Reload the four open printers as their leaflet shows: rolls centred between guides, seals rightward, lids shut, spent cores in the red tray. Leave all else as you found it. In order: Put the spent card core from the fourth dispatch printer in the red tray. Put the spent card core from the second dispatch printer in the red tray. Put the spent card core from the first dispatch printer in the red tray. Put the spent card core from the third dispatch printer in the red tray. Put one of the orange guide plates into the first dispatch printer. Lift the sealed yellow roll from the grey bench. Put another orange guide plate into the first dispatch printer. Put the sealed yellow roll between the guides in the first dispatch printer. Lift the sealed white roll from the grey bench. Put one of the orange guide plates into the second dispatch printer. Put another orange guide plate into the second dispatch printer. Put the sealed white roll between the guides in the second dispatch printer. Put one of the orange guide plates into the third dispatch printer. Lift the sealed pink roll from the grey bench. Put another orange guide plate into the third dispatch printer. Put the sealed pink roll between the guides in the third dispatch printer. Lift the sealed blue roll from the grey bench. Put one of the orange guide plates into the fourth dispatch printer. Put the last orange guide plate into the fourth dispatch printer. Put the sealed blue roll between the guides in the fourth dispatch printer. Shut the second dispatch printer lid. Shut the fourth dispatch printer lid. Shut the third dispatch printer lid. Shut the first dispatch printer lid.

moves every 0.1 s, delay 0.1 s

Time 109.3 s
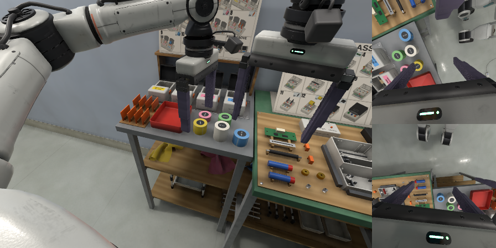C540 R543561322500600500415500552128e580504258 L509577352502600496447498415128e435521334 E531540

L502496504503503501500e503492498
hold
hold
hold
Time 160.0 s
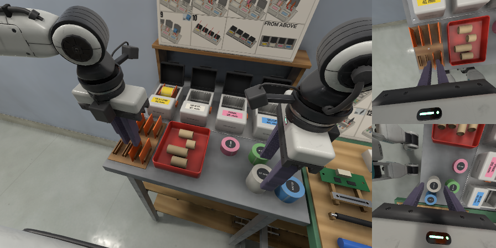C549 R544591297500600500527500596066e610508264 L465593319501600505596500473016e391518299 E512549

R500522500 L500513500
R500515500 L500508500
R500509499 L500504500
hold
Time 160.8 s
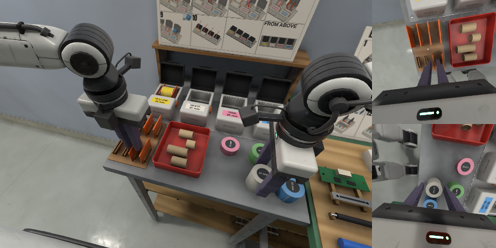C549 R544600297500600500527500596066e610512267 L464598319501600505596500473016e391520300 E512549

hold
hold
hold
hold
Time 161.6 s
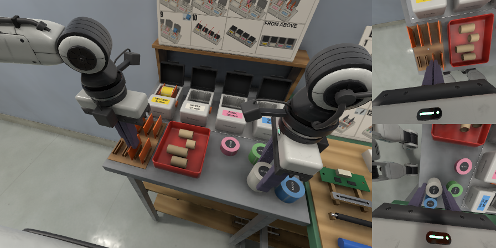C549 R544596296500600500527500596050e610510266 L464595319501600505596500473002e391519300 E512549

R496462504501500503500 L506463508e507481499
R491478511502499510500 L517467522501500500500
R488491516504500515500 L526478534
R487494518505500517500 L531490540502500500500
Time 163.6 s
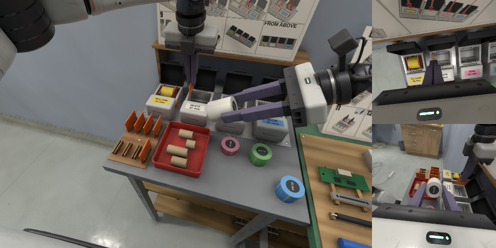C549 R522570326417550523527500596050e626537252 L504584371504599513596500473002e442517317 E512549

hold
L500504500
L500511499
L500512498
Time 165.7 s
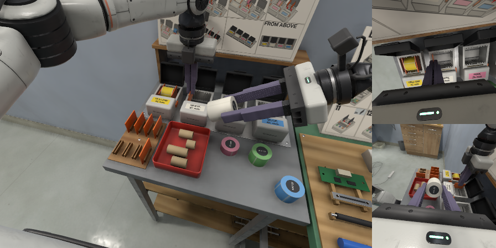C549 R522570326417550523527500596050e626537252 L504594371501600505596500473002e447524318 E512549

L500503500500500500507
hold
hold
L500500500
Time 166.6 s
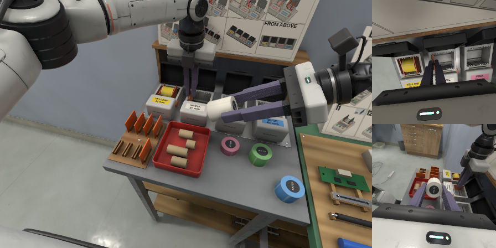C549 R522570326417550523527500596050e626537252 L504595371501600505596500473007e447524318 E512549

L480485467501500500500
L474491458e448482493
L473497455501500500509e451485490
L474500455e457490489
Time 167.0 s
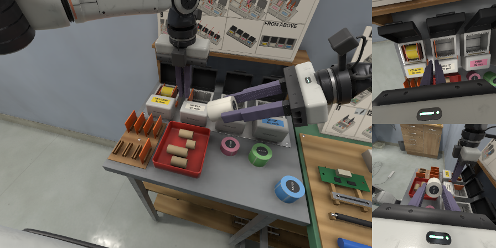C549 R522570326417550523527500596050e626537252 L497589359502600507596500473007e431517316 E512549

L473500455500500500500e461493488
L473501455e462495486
L473501455500500500500e464497485
L474502456e466499484
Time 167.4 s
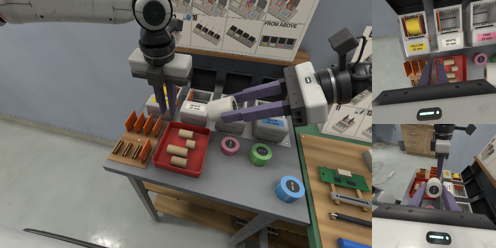C549 R522570326417550523527500596050e626537252 L486589340502600509596500473016e413513311 E512549

Re500497500 L474503456500500500500e469500483
L476507460
L481510467
L489510481
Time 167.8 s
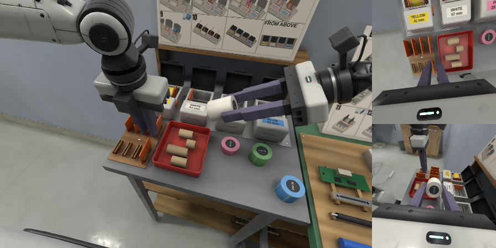C549 R522570326417550523527500596050e626536252 L475590322503599511596500473016e399513303 E512549

R500500500 L496506494
hold
L500501500500500500500
hold
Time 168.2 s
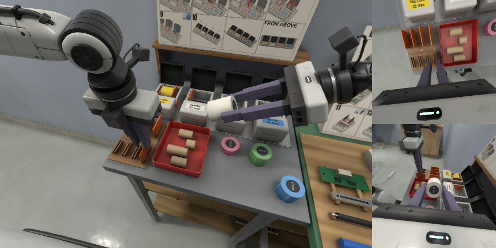C549 R522570326417550523527500596050e626536252 L472593317503599510596500473016e396515302 E512549

hold
L500507500
L500513500
L500512500
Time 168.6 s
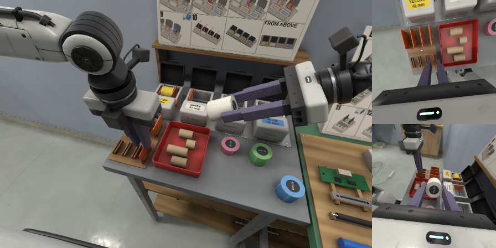C549 R522570326417550523527500596050e626536252 L472594317503599510596500473016e396515302 E512549

L500508499
L500504500
L500502500
hold
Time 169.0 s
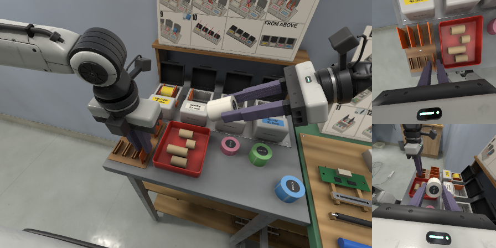C549 R522570326417550523527500596050e626536252 L472598317503599510596500473016e396517303 E512549

hold
L500500500500500500484
hold
hold
hold
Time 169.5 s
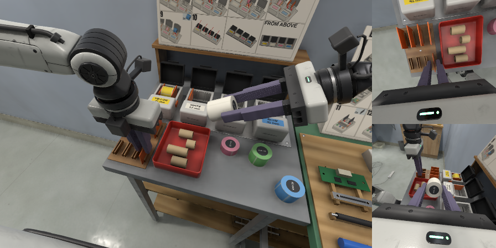C549 R522570326417550523527500596050e626536252 L472598317503599510596500473006e396517303 E512549

L500499500
L500494500
L500486500
L500473500e500487495
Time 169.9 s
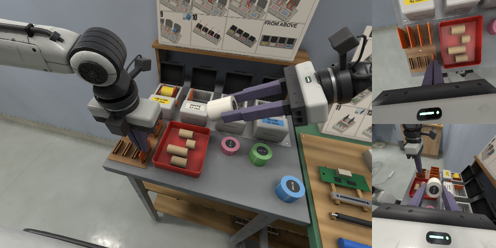C549 R522570326417550523527500596050e626536252 L472597317503599510596500473002e396517303 E512549

L502464502e501481494
L514464514
L526471528501500500500
L535484536
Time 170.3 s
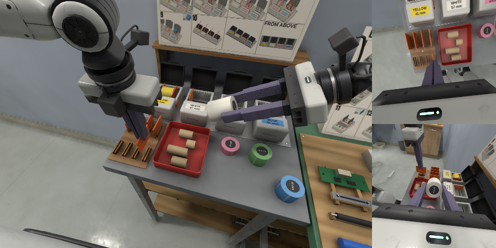C549 R522570326417550523527500596050e626536252 L474584319503599511596500473002e398511302 E512549

L538495539502500499500
L539500541503500499500
L539501542504500499500e542500515
L540501542e543501512
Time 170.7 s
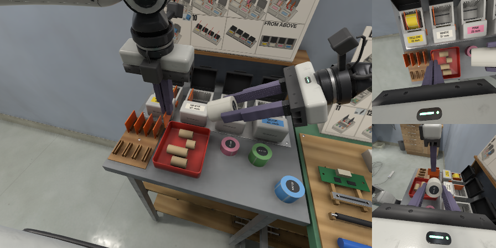C549 R522570326417551523527500596050e626536252 L490579336503599512596500473002e415509310 E512549

L539501542503500499500e544504510
L539502542503500499500
L538502541504500499500
L535507537504500499500
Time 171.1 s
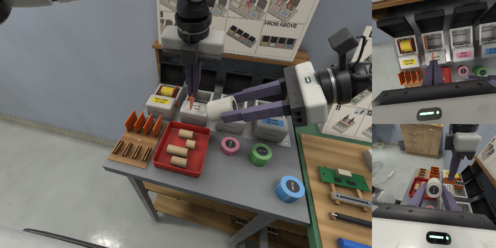C549 R522570326417551523527500596050e626536252 L507580353503599514596500474002e436511315 E512549

L529512532
L517511520
L505507508502500499500
hold
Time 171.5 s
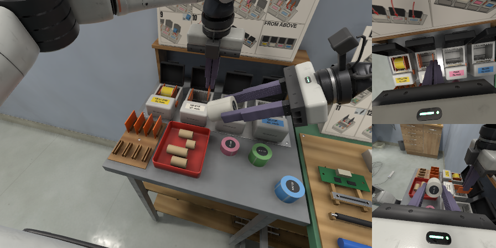C549 R522570326417550523527500596050e626536252 L519583366504599516596500474002e452517315 E512549

L499502500
hold
hold
hold
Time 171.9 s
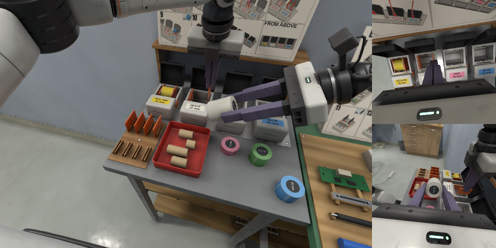C549 R522570326417550523527500596050e626536252 L519584366505598518596500474002e451517316 E512549

L500507500
L500513500
L499511498
hold
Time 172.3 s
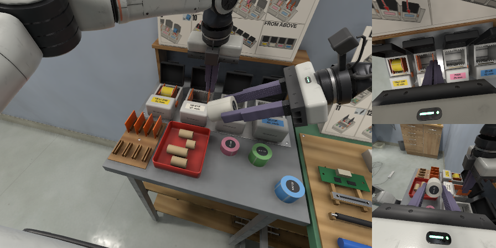C549 R522570326417550523527500596050e626536252 L519588366505598518596500474002e451518316 E512549

L500501500496501501500
L501502502492500502500
L501503502494500502500
L499502501
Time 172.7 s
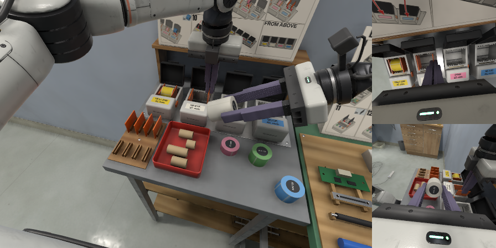C549 R522570326417550523527500596050e626536252 L519589366503599510596500474002e455521316 E512549

hold
L498501501
L500503501
L501504500
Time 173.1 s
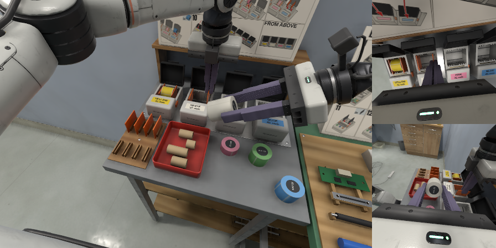C549 R522570326417550523527500596050e626536252 L519589367503599510596500473002e456521316 E512549

L501503500
hold
hold
L500510500e500500500
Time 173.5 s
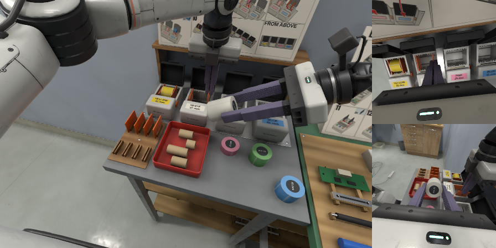C549 R522570326417550523527500596050e626536252 L519590367502599511596500473002e456522316 E512549

L500518500
L501515500
L501509500500500500510
L501504500500500499507
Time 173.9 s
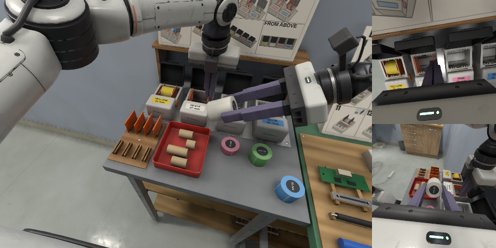C549 R522570326417550523527500596050e626536252 L519596367502599510596501473002e456523316 E512549

hold
hold
hold
hold
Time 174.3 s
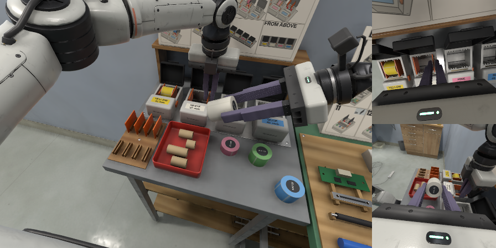C549 R522570326417550523527500596050e626536252 L519596367503599510596500473007e456524316 E512549

L499498500
L500492500
L500483498499500499500
L499473487496500494500
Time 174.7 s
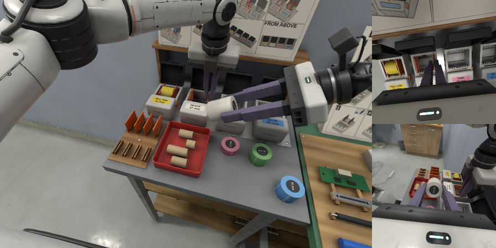C549 R522570326417550523527500596050e626536252 L519594367503599510596500473007e456523316 E512549

L497467476493501488540
L497463470492501484540
L497463469492501483540e453490499
L497463469491501483540
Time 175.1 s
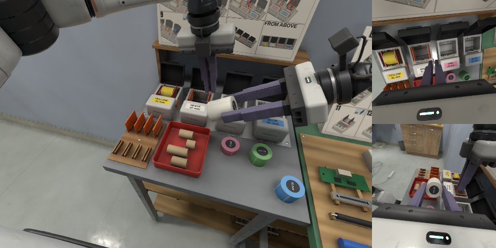C549 R522570326417550523527500596050e626536252 L518580356522598501594480473007e442519317 E512549

L497463468491501484540
L497465465491501485536
L497470460492501487500
L498484456495501491500e469500492
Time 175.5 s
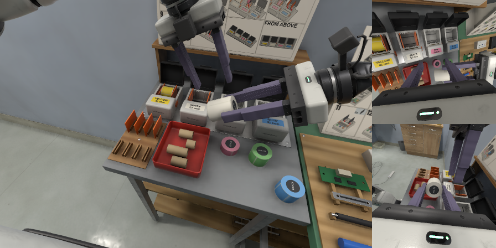C549 R522570326417550523527500596050e626536252 L517564342543590490586455476071e424517315 E512549

L500499456e478498493
L504511470
L508517486
L507513496
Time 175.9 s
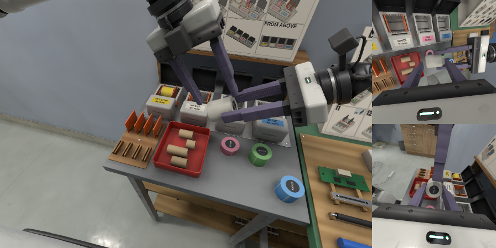C549 R522570326417550523527500596050e626536252 L518565327548587488584450477071e414517313 E512549

L503505499
L500501500
hold
L500500500500500500474
L500500500
hold
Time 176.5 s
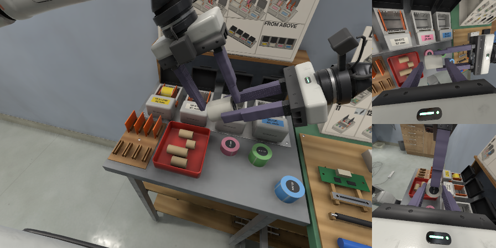C549 R522570326417550523527500596050e626536252 L519567326548587487584450477071e415519313 E512549

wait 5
R500500500500500500516
hold
hold
hold
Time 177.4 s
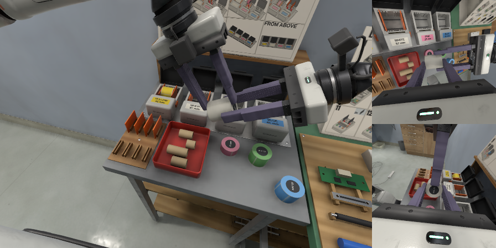C549 R522570326417550523527500596050e626536252 L519567327548587487584450477056e416519313 E512549

hold
hold
R504498499 L499498500
R512493496 L498496501
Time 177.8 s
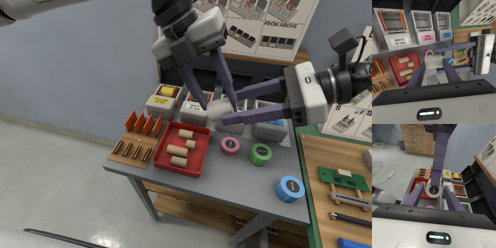C549 R522570326417550523527500596066e626536252 L519567326548587487584450477056e416519313 E512549

R521487494 L495491502
R528483492 L492485502
R524489493499499497500 L491490513501500503500
R510503497497499490500 L493507532504500509500
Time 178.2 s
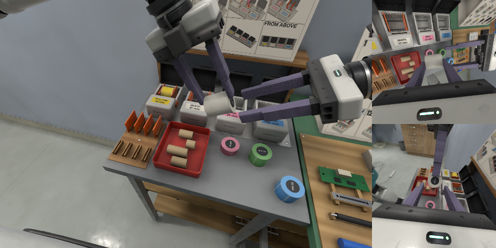C549 R532565323417551524527500596066e629535246 L516563328548587487584451477056e414518313 E512549

R500514501495500485500 L494521547507499513500e530493507
R497518501495500483500 L494525551508498514500e533493506
R498517500496500483500 L494523551509498514500
R498516500496500483500 L494523551509499515500
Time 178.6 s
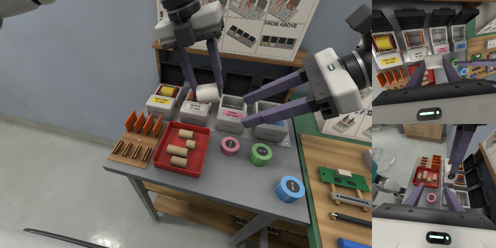C549 R532570323430569519527500596066e627529250 L514571347531595496592469474056e425515315 E512549

R499516501495500483500 L494523549508499514500
R499516501495500483500e481477522 L495522543508499512500
R499516500496500483500e479478522 L496517531506499509500
R499515499496500483500 L499510515
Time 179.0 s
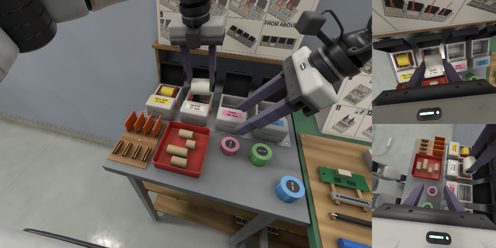C549 R532577323450585513527501596066e620521259 L511580366512599506596490473056e442517317 E512549

R499515500496500483500 L500504504
R499514500495500483500
R500514500496500483500 L500500500501500500500
R500514500496500483500
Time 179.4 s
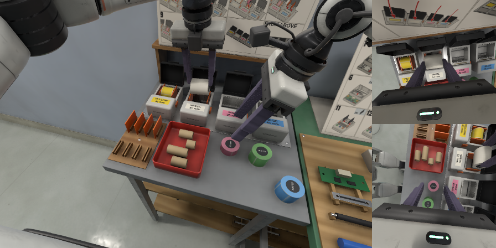C549 R532584323473596507527500596066e609514269 L511582369510599508596493473056e446519317 E512549

R499513500496500483500
R499513500496500484500
R499511500497500487500
R500507500 L500500500
